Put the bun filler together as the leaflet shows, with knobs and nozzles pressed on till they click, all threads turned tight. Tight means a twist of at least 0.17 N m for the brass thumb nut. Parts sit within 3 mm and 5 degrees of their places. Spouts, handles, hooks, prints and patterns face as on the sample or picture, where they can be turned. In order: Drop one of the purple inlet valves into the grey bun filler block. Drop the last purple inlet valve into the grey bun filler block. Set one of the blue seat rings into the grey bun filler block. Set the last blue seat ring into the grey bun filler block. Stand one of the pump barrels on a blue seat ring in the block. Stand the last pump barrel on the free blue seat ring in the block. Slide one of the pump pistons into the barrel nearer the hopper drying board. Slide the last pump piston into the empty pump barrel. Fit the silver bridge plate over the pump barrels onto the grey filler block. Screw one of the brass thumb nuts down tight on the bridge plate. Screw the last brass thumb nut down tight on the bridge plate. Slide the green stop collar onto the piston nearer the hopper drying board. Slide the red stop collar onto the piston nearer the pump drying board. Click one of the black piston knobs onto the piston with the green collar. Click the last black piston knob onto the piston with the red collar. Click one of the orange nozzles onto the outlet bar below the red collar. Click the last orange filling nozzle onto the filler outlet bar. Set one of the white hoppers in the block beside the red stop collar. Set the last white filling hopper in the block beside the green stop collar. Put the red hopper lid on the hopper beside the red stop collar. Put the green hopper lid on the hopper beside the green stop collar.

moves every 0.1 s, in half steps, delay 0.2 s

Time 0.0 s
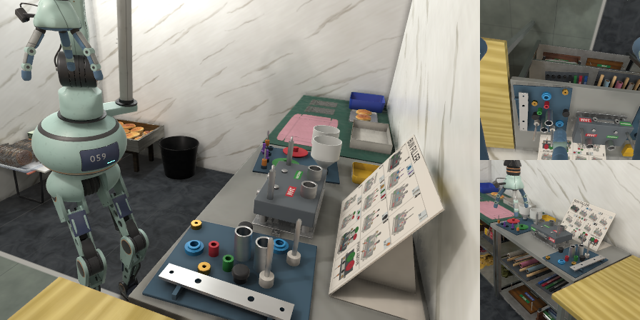C524 R400533440500600500566500575142t500418647i571541647m429541647e372459522

hold
R500492500
R503476499e500478500
R503464499498500499500e498458499
R503466497e498454499
R501488498502500501500e500472496
R497502503
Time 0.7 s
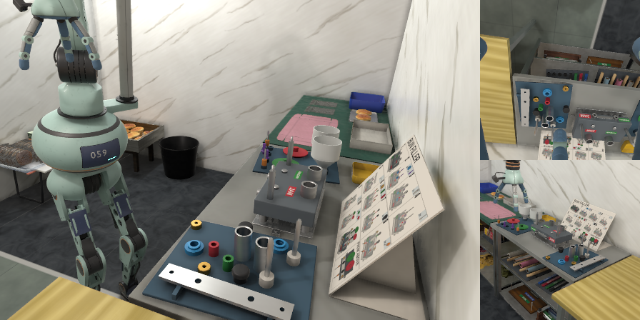C524 R401526440500600499566500575142t500418647i571541647m429541647e372452522

hold
hold
hold
hold
B502501502
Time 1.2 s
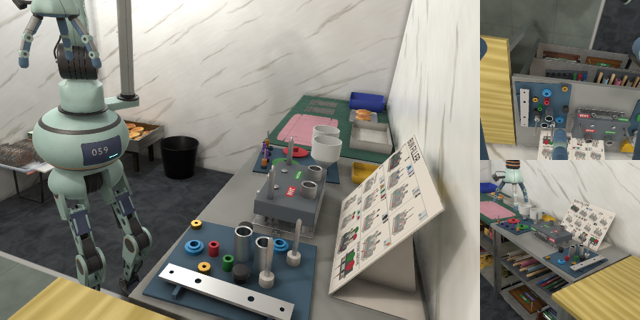C524 R400526441500600500566500575142t500418647i571541647m429541647e372451522

B509504507
R500500500 B518510515
B528516523
B538521531
B545525537
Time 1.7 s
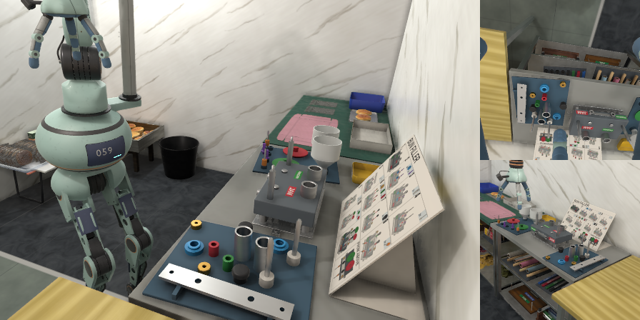C524 R411526440501600500563500578142t500418647i571541647m429541647e381451520

B551529542
B554531546
B555532547
B556533547
B554531545
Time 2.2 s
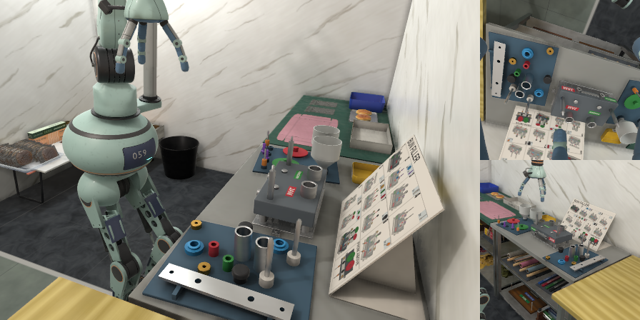C524 R459527444500600500550500587142t500418647i571541647m429541647e415451518

B550529543
B544525538
R493498502500500500500 B538521532
R497498501 B529516524
B520511517
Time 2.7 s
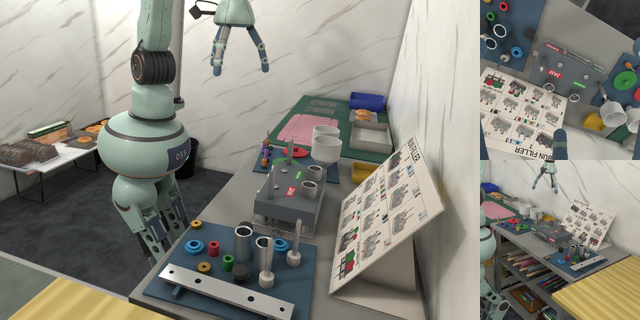C524 R502527455500600500536500593142t500418647i571541647m429541647e447451521

B510505508
hold
hold
hold
hold
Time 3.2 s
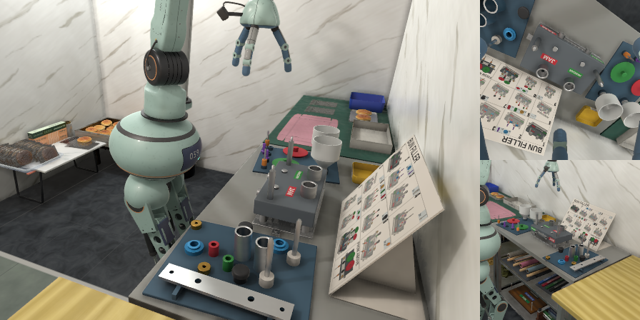C524 R510526457500600500533500594142t500418647i571541647m429541647e453451522

hold
hold
hold
R503512516t500507500i494497500m506497500
R509528538t500512500i490494500m510494500
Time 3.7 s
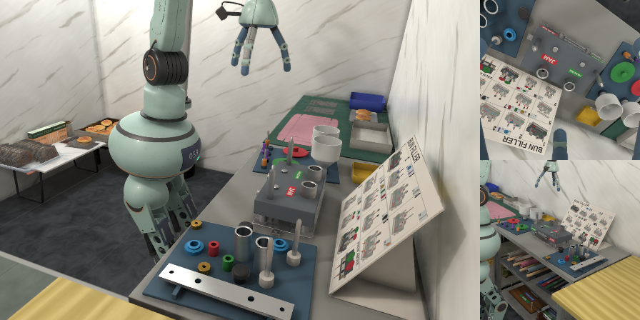C524 R510526457500600500533500594142t500418647i571541647m429541647e453451522

R515542557500502500500t500511500i490494500m510494500
R516554572500506500500t500509499i491495499m509495499
R517560579500508500500t500506500i491495500m509495500
R519562582501508498500t500505500i490495500m510495500
R520562582501510498500t500506500i490494500m510494500
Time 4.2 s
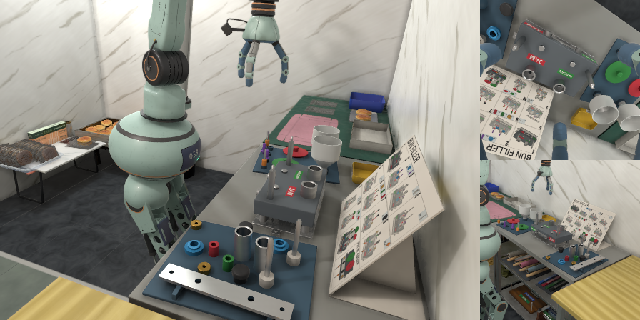C524 R514539474499600499536501593116t500433647i557533647m443533647e451450526

R519562580500510500500t500507500i490494500m510494500
R519562580502510501500t500508500i490494500m510494500
R519562582503510499500t500508500i490494500m510494500
R519562582503510499500t500508500i490494500m510494500
R519562582503510499500t500508500i490494500m510494500
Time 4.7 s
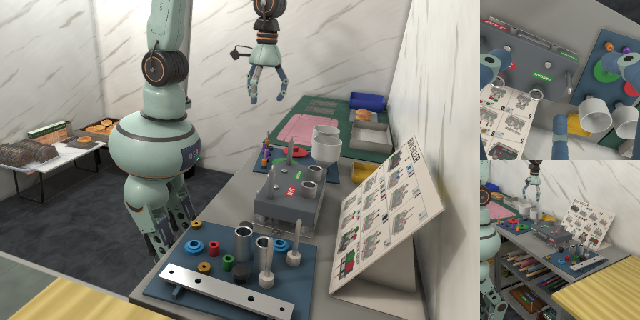C524 R520557496499600499545501589087t500443647i542524647m458524647e452450528

R519562580501510498500t500508500i489494500m511494500
R520564582501510498500t500510500i489494500m511494500
R519564582503510499500t500512500i489494500m511494500
R520564578503510499500t500512500i489494500m511494500
R520566578502510501500t500512500i491494500m509494500
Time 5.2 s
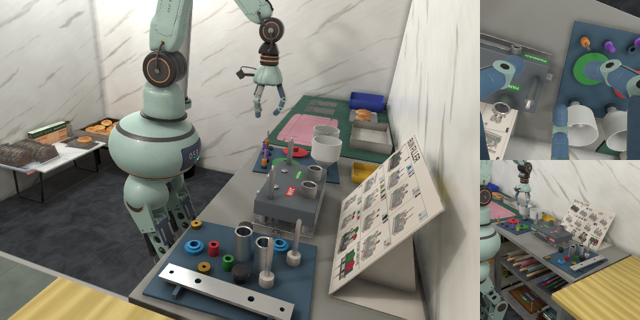C524 R525574519500600499553501584055t500457647i527516647m473516647e462452528

R521568576500508500500t500512500i495497500m505497500
R519570575501506498500t500513500i497498500m503498500
R517564568503504499500t500504500i497499499m503499499
R514552554t500508497i488493494m513493494
R509536538501502498500t500504500i499500500m501500500
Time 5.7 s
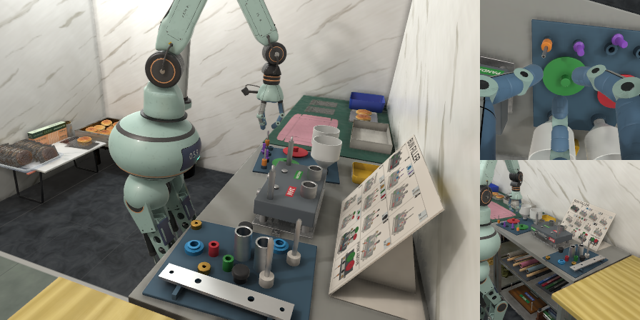C524 R530593540499600499559501581030t500475647i519511647m481511647e481459534

R504520518t500508498i492495497m507495497
Rt500513495i488493493m512493493
Rt500500501i504502502m496502502
hold
R502502501
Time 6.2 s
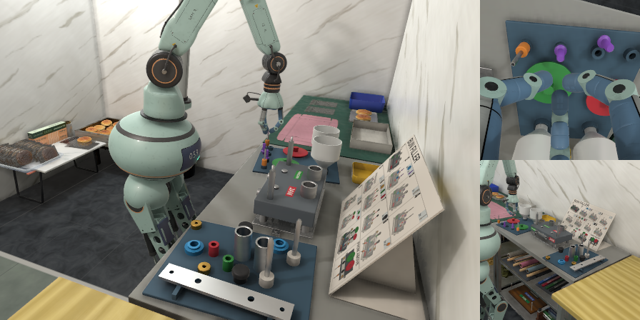C524 R531598545500600499560500580004t500486643i507504642m493504642e485462536

R502516501
R503534499
R503552499i501501500m499501500
R504564500
R503560499
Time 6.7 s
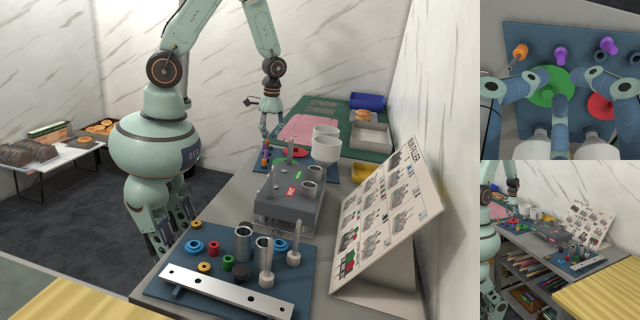C524 R532605545500600500560500580024t500480647i518510647m483510647e491466537

R501550498
R500536500
R500526500
R500514500
hold
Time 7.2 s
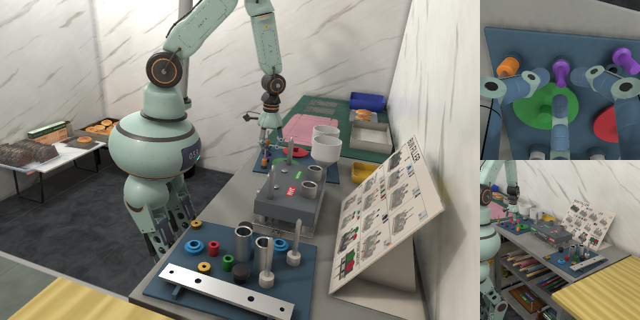C524 R532618544500600499560500580025t500479647i518511647m482510647e501474538

hold
R499500502t500506500i495497500m505497500
R499502502
Rt500506500
Rt500506500i495497500m505497500
Rt500502499i497498499m503498499
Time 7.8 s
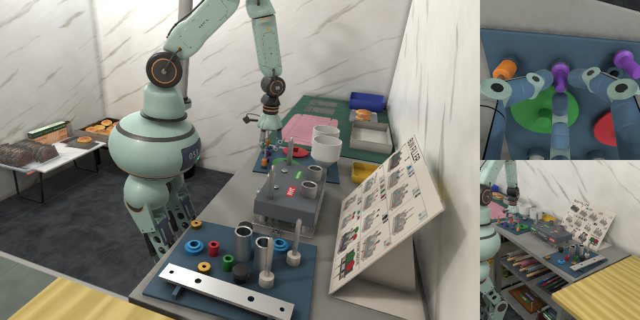C524 R532618545500600500560500580015t500485647i514508647m486508647e502474539

Rt500506497i492495496m508496496
Rt500502499i497498499m503498499
R500498500t500506498i494497497m506496497
R500488500t500508497i490495495m510494495
R501476498t500509496i489494494m511493494
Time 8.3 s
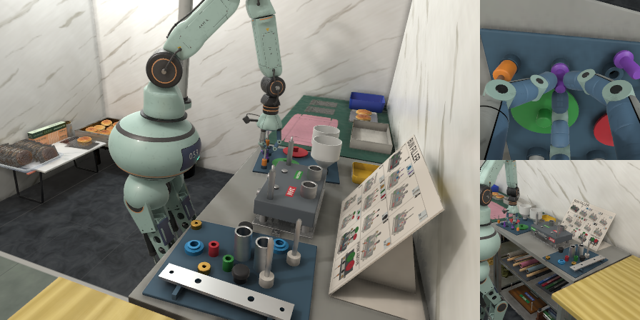C524 R532618545500600500560500580009t500488646i511506647m489506647e502474539

R503458491
R506444479
R510436457
R514434435500502500500
R512438421499504502500
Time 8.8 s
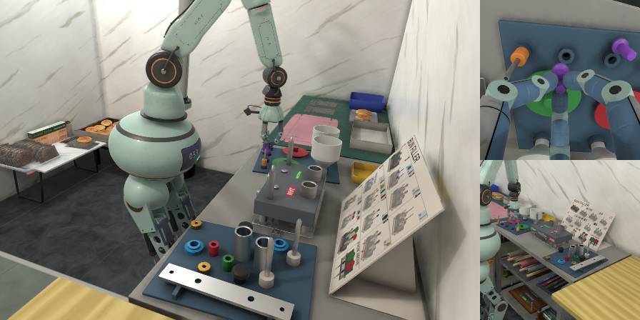C524 R534606539500600500560500580008t500489646i510506646m489506646e492466535

R508444415499504502500
R499450412500504500500
R489458410500504500500
R484466406497504501500
R488472406497504501500
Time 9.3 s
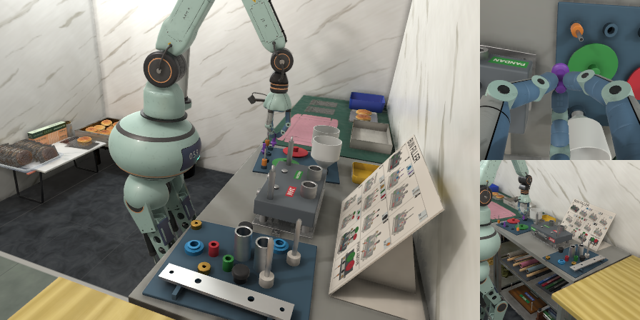C524 R534591516500600501563499578008t500489646i510506646m489506646e481460524

R503476405498506499500
R520478405
R537482407499504502500
R548484411499506502500
R553488411
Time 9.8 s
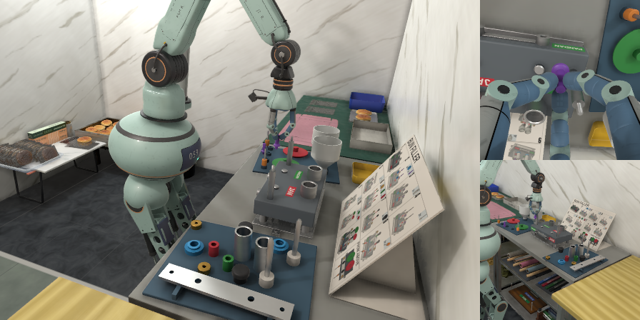C524 R537584490500600501566500575008t500489646i510506646m489506646e480461516

R550492412498504499500
R545500408498504499500
R539508406498504499500
R533518406498504499500
R526522414
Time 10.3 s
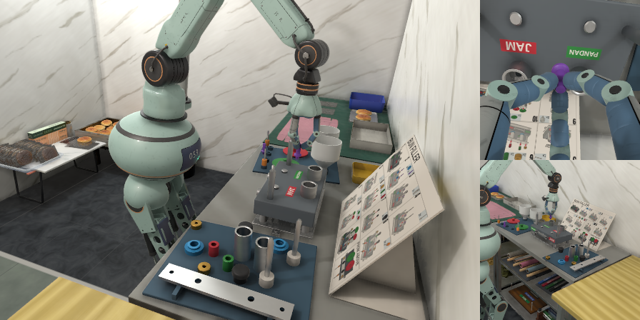C524 R549583465499600500569500572008t500489646i510506646m489506646e490470503

R519520432
R512516456
R505510476
hold
hold
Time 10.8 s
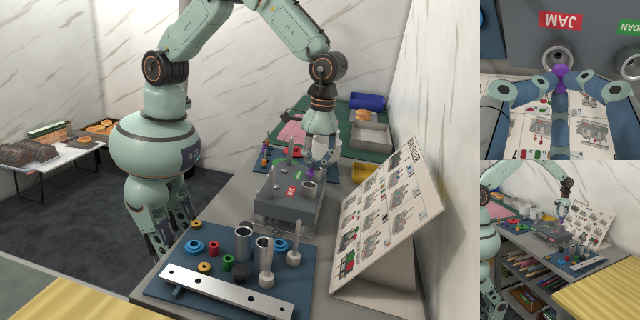C524 R554587449499600500570500571008t500489646i510506646m489506646e495480494

hold
R499514502499502497500
R497530501
R497538501
R498536499
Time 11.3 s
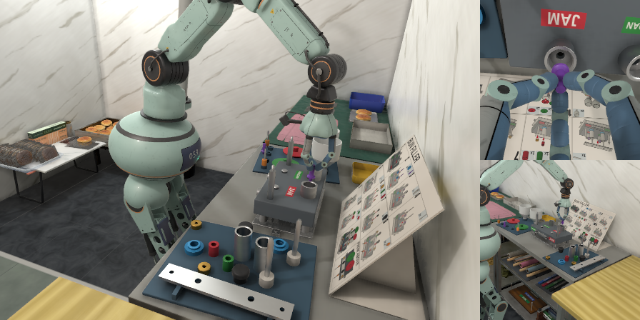C524 R553591449501600499571500571008t500489646i510506646m489506646e496480493

R500530500
R499520502
R499516502
R500516500
hold
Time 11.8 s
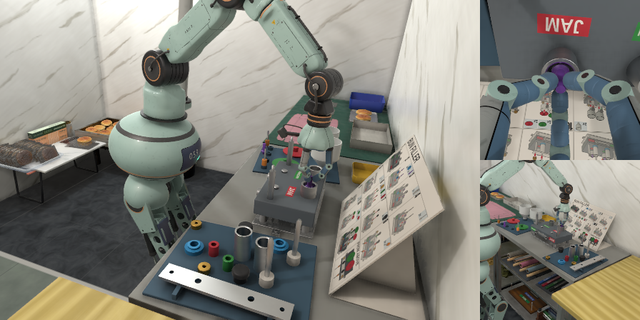C524 R553598449501600499571500571008t500489646i510506646m489506646e498483492

R500504500
Rm511494493
hold
Rt500506497i493495496m509495495
R500498500t500502499i497498499m503498499
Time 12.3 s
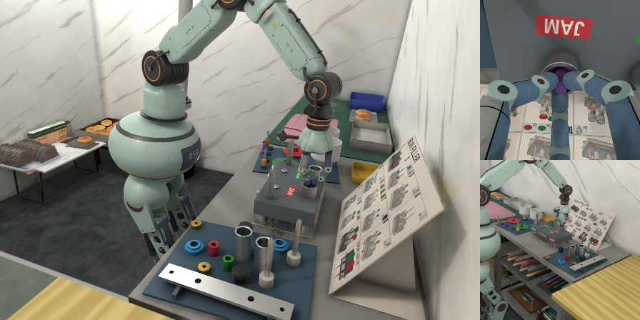C524 R553599449501600499571500571008t500489646i511506646m489506646e498484491

R500496500t500499500i501501500m499500500
R500494500t500497500i503502500m497502500
R500492500t500495500i504503500m496503500
R500482500t500491500i507504500m493504500
R499468504t500493500i505503500m495503500
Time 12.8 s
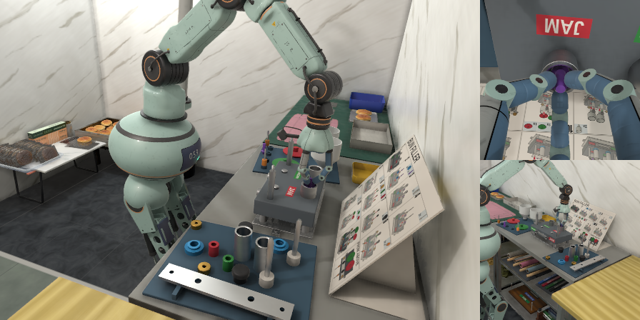C524 R553598449501600499571500571014t500486646i513508646m487508646e498483492

R496450522t500496500
R491438546
R486436567
R482442583
R482452594
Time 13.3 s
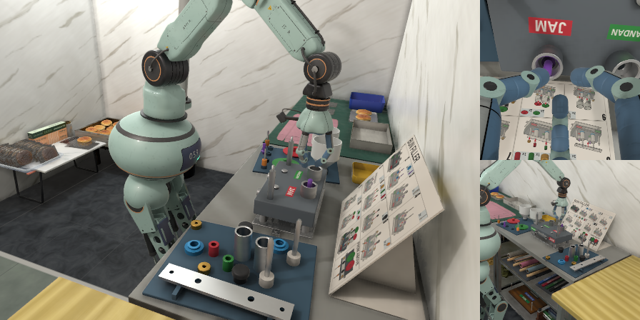C524 R551583460501600499571500571026t500479647i518510647m482511646e492473500

R480464599
R479480603
R479494603502502501500
R480506604
R479514603
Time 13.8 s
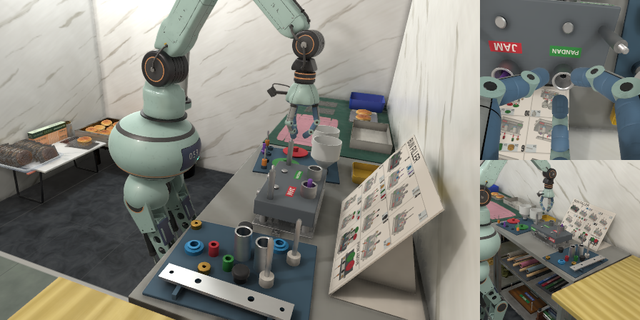C524 R546577485501600499571500570026t500479647i518510647m482511646e482462515

R479516603
R479518603
R479518601502502501500
R480520604
R479522601
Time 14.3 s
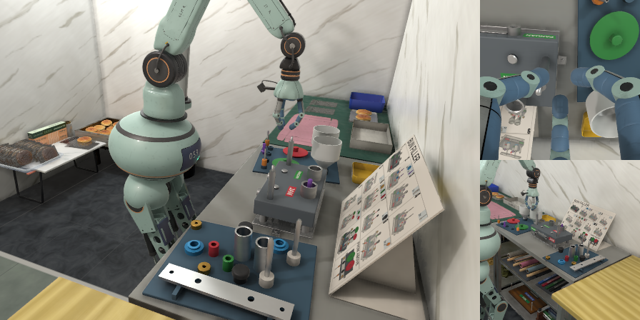C524 R540581514501600499572500570026t500479647i518511647m482511646e478458525

R479528601502500501500
R481538596
R481548591502502501500
R483558585
R484564582
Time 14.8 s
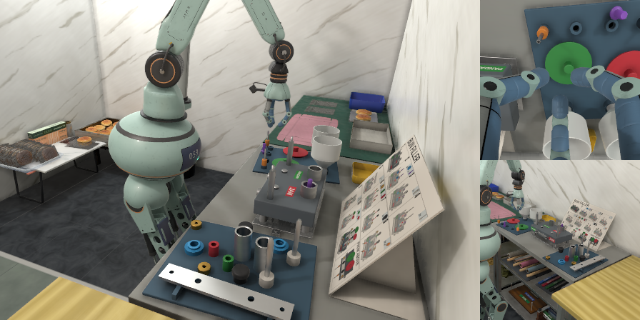C524 R535590541500600499572501569026t500479647i518511647m482511646e481460535

R487568576502500501500
R484568571
R488556555
R492538538
R495518519
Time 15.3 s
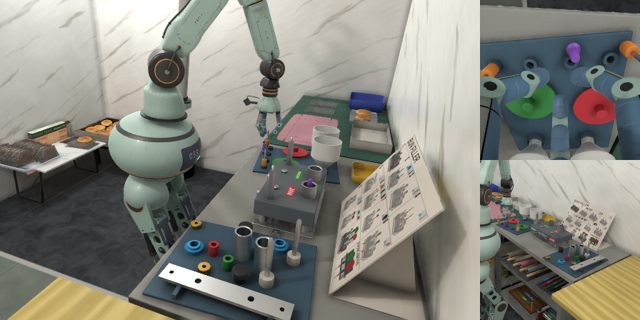C524 R531608561500600499573501569026t500479647i518511647m482511646e493468546

R498504506
R500500500
hold
R500504500
R502518501
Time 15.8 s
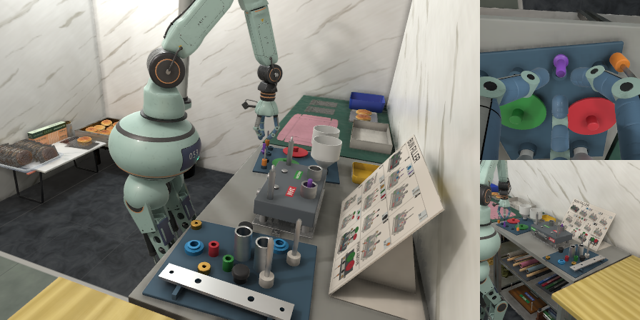C524 R530610563500600499573500569026t500479647i518511647m482511646e495470548

R503532499
R503536499
R502530501
R500516500
R500504500
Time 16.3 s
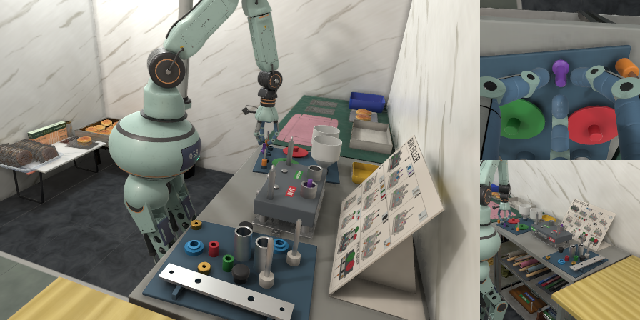C524 R531618563500600499573500569026t500479647i518511647m482511646e500475550

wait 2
R500502500t500510500i491495500m509495500
R500504500t500503499i496498499m504498499
Rt500504500i497498500m503498500
Rt500502500i498499500m502498500
Rt500505499i495497498m504497498
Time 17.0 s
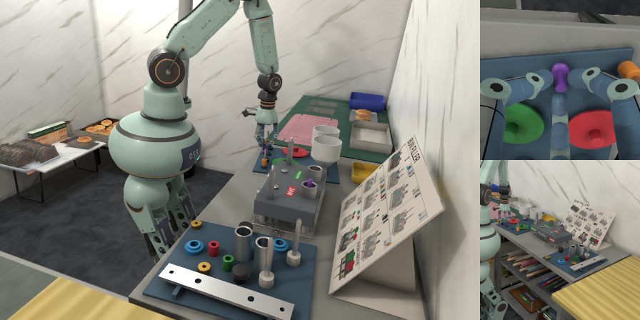C524 R531619563500600499573500569015t500484646i513508646m487508646e501476550

Rt500504500i496498500m503498500
Rt500502499i497498499m503499499
R500498500t500504498i494496497m507497497
R500488500t500508496i490494494m511494494
R501474498t500507496m510494494
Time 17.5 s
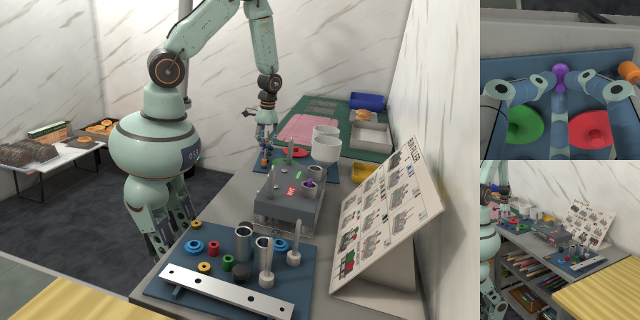C524 R531619563500600500573500569010t500487646i511507647m488507646e501475550

R502456488
R510444474
R520440448
R530442426500502500500
R534448415
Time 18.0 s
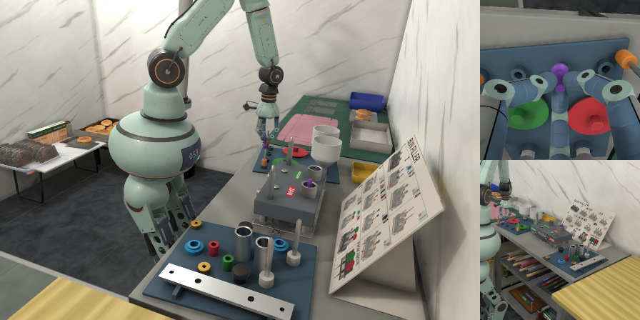C524 R532608559500600500573500569008t500488645i511506646m490506645e493468544

R533452412499502502500
R534454410
R534456410498502499500
R535458413498502499500
R535458411498502499500
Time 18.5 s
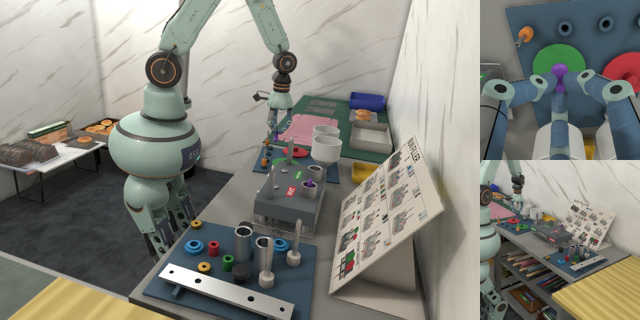C524 R541594535500600500574500568008t500488645i511506646m490506645e487463531

R536458409
R535460411498502499500
R537462407
R536470404499504502500
R536488403
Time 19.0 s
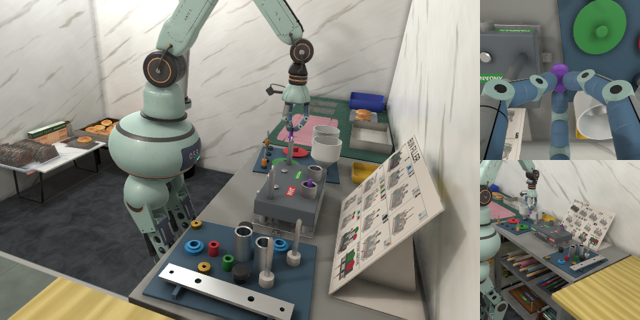C524 R551582510500600500575500566008t500488645i511506646m490506645e486463522

R538504403498502499500
R536522409
R531534416
R524536434
R517528455
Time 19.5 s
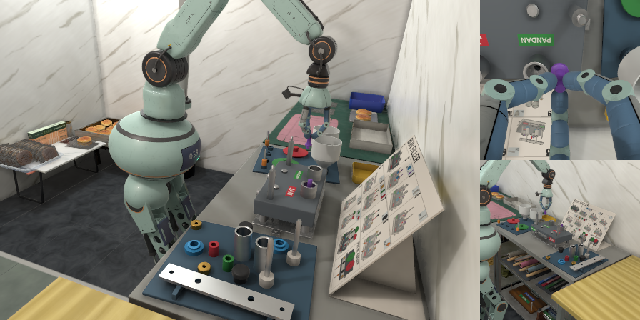C524 R560582484499600500576500565008t500488645i511506646m490506645e495472510

R508516479
hold
R500500500
hold
R500502500
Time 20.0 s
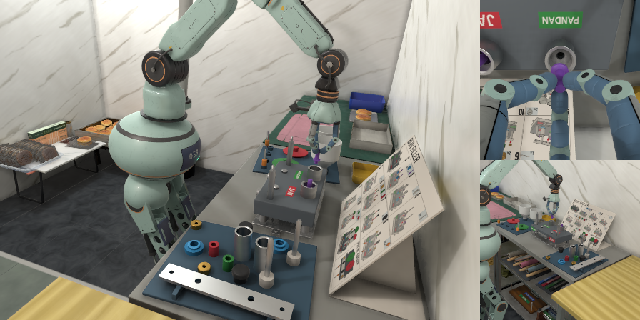C524 R563587476500600500576500565008t500488645i511506646m490506645e498476507

R499514502501502498500
R499528502
R500536500503500499500
R500538500
R500532500
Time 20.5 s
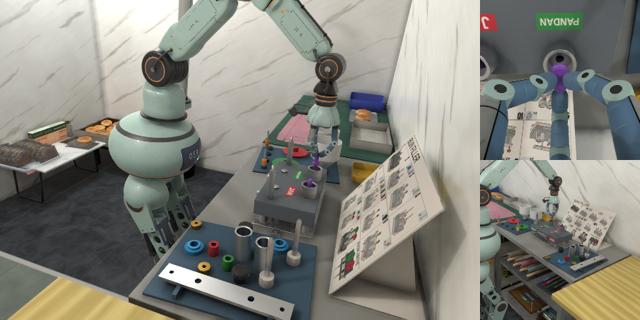C524 R563592476501600501576499564008t500488645i511506646m490506645e500478506

R500520500
R499516502
R500516500
R500510500
hold
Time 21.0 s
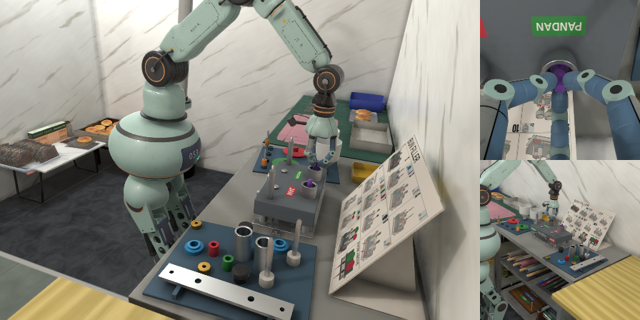C524 R563599476501600501576499564008t500488645i511506646m490506645e502481504

hold
R500498500t500504499i492496496m506496497
R500496500t500501500i497499499m502499499
R500494500t500499500i501501500m499501500
R500492500t500497499i503502500m497502500
R500480500t500495500i505502500m496503500
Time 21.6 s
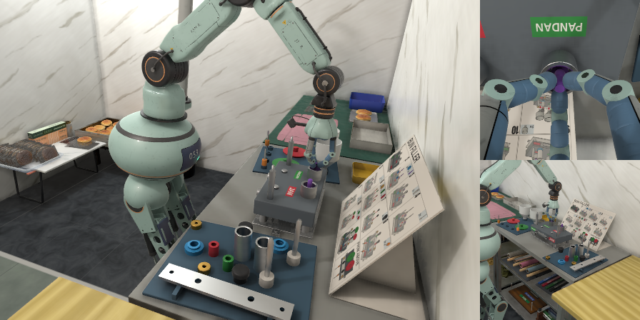C524 R563599476501600501576499564009t500487646i511506646m489506646e502481504

R500466496t500493500i506504500m494504500
R491450479t500495501
R479442458500496500500m497502501
R465462434500486500500
R457488414500476500500
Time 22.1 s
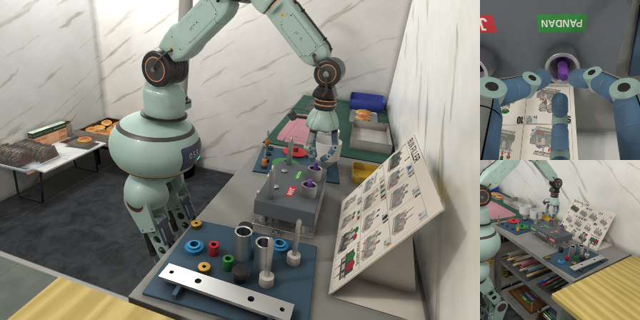C524 R562590473501600501576499565024t500480646i517510646m483510646e497476504

R455506409499470502500
R455512409499466502500
R455514409497464501500
R453514408498464499500
R454514410498464499500
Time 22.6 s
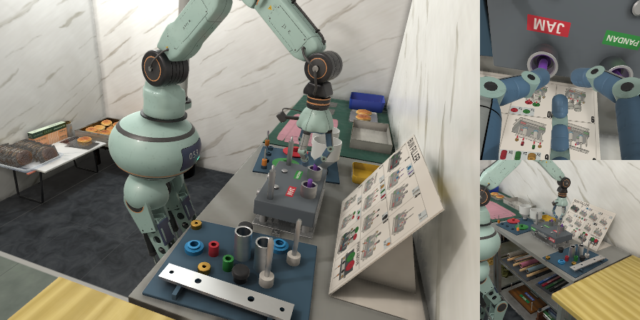C524 R550588450500600501557499582025t500480646i518511646m482510647e493478493

R455516409497464501500
R456520411497464501500
R457526414497464501500t500493500i505503500m495503500
R459546421498470499500t500483500i514508500m486508500
R465568434498476499500
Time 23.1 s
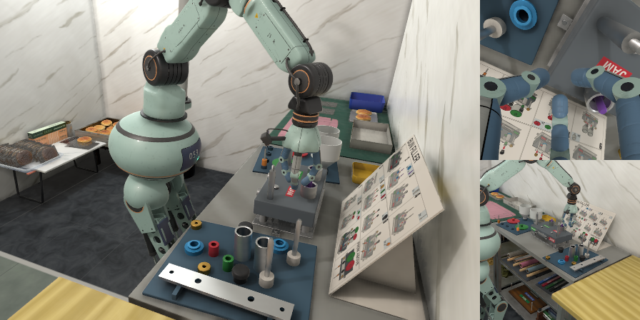C524 R537593425500600500526500597025t500480646i518511646m482510647e489485479

R480586456498486499500t500490500
R489594477
R496580492
R500554500
R499528502
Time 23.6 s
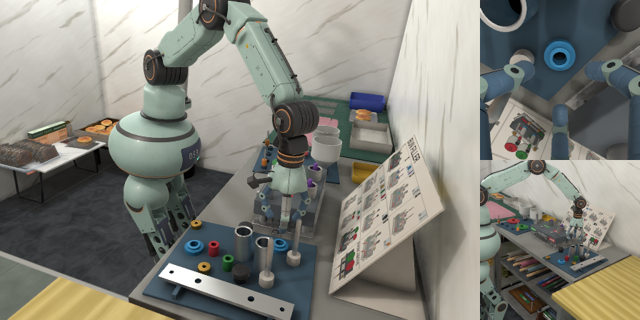C524 R531614412500600500511500599057t500463647i531518646m469518647e491500468

R499508502
hold
hold
R500518500
R500534500
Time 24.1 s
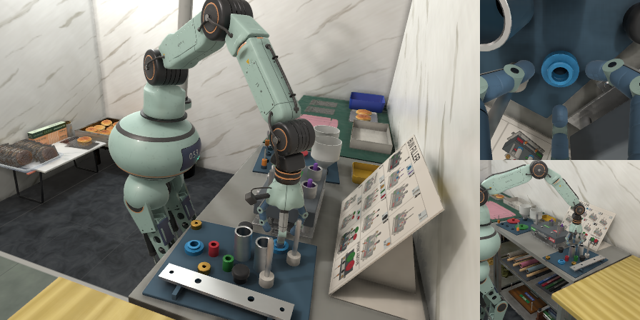C524 R531619412500600500512500599057t500463647i532519646m468518647e492502468

R500536500
R500528500
R500516500
hold
hold
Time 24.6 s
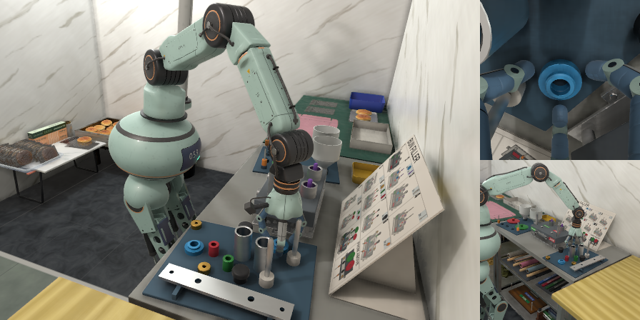C524 R531627412500600500512500599057t500463647i532519646m468518647e493507466

hold
Rt500505500i492495501m505497500
R502502501
Rt500505500i496498500
Rt500505500i497498500m505497500
Rt500502500i496498499m503498499
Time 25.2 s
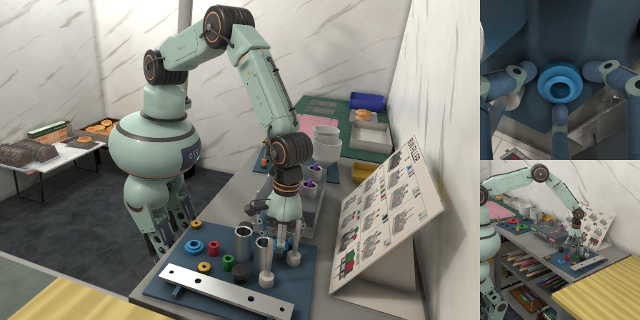C524 R531627412500600500512500599047t500467647i526515647m472516647e493507466

Rt500505498i491495497m507496497
Rt500509497i486492495m512493495
R500498500t500511496i485491494m514493495
R500488500i486492494
R500472500
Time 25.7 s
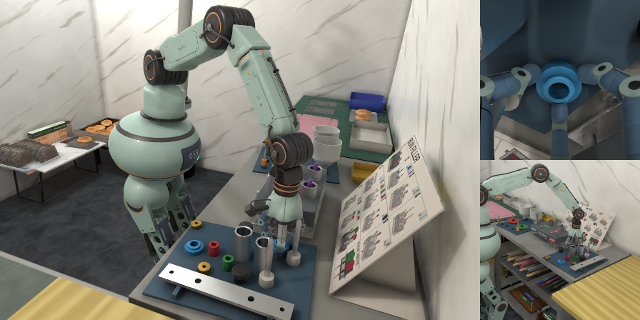C524 R531627412500600500512500599040t500471646i523514646m475514646e493507466

R500450506
R501430513501502503500
R502410522501506503500
R504400529500510500500
R504394534500514500500
